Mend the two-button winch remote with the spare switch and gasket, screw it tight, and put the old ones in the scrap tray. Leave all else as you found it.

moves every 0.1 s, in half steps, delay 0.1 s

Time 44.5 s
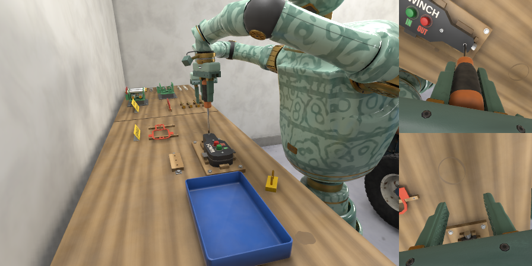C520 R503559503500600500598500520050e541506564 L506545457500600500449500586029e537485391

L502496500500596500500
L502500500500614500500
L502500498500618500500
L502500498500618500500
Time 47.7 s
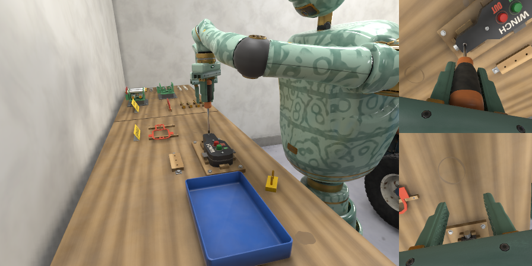C520 R503559503500600500598500520050e541506564 L507545456499600500458500409029e532503389

L502502500500378500500
L502502500500380502500
L502500502498380502500
L502500502500380500500e518446512
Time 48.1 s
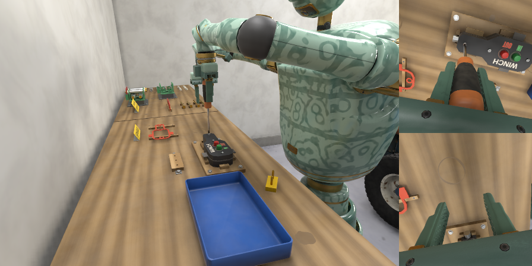C520 R503559503500600500598500520050e541506564 L507545456500600500543500410029e534493389

L502500502500380500500
L502500502500380502500e513472507
L502500502500380502500e503492507
L500500502500382500500e500502500
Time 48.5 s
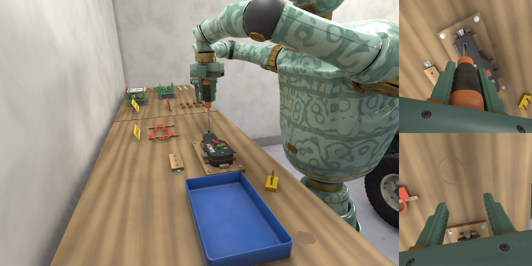C520 R503559503500600500598500520050e541506564 L507546456500600499597500476029e537486391

L500500500502382500500e498502500
L500500500502380502500e498502500
L500500502500380502500e500502500
L500500502500382500500e500502502
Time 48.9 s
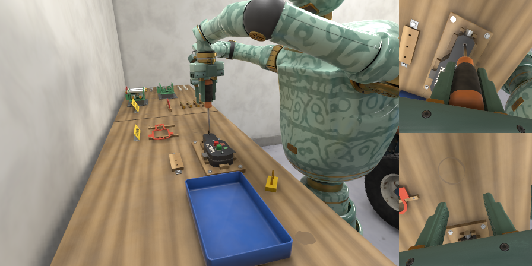C520 R503559503500600500598500520050e541506564 L507546457500600500581500559029e537486391

L500500500502382500500e498502498
L500496500502380502500e498502498
L498492500500380502500e500502498
L498482500500380500500e504494499
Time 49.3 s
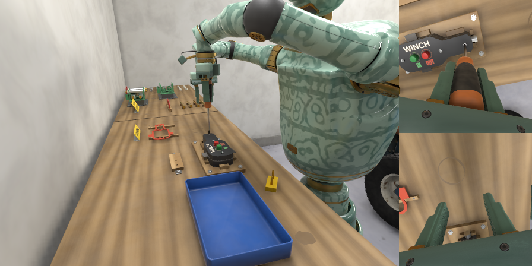C520 R503559503500600500598500520050e541506564 L506545457499600500506500600029e537486391

L500478500502390500500e502494498
L500482498500430500500e501500496
L500492498500474500500e498502502
hold
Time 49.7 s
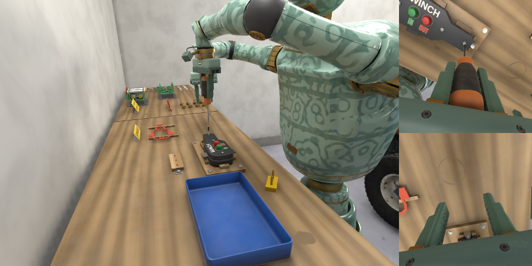C520 R503559503500600500598500520050e541506564 L506542457500600500446500584029e537486391

L502500500
L502498500500508500500
L502488498500544500500
L502480498500584500500
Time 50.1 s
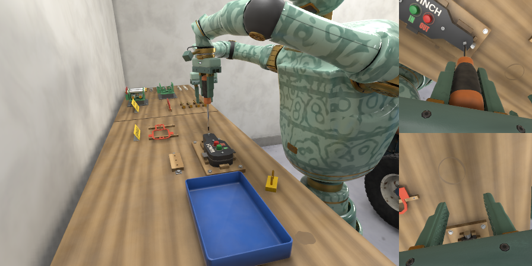C520 R503559503500600500598500520050e541506564 L506542457500600500450500587029e537487390

L503484495500604500500
L504494493500608500500
L506498491498608498500
L506498489498608500500
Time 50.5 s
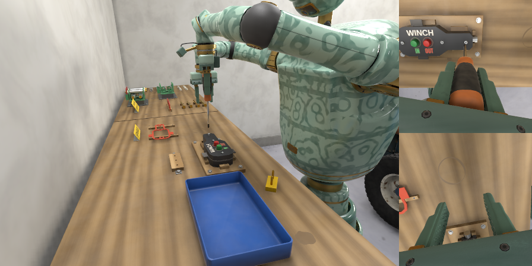C520 R503559503500600500598500520050e541506564 L507539456500600500523500597029e534494388

L507498487500608500500e486548489
L505498485500608498500
L504500482498608498500
L506500483500608500500
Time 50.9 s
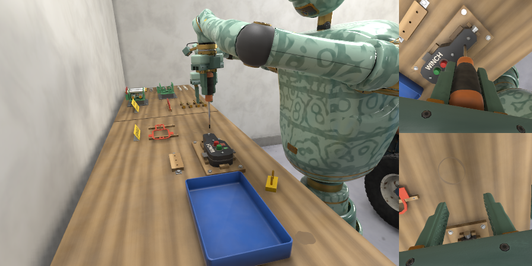C520 R503559503500600500598500520050e541506564 L508539453500600500586500551029e531503386

L508500483500608500500e497524487
L506498481500608500500e497508485
L506498481500608500500e500500480
L504500480498608500500e500498480
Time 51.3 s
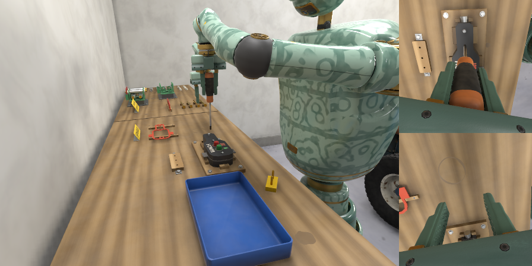C520 R503559503500600500598500520050e541506564 L509539449500600500597501474029e531506382

L506498481498608500500e502498480
L506500483500608498500e500502482
L504500482500608498500e499504484
L503502484500608498500e499504485
